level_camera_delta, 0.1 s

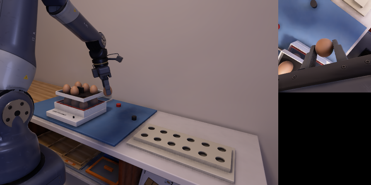R -134 244 794, 21 98 7, 37 -1 -93, 40. Base. Camera 426, 2 29 96, 100 -6 0

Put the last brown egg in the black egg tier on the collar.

R443489524500500501494 B500500500
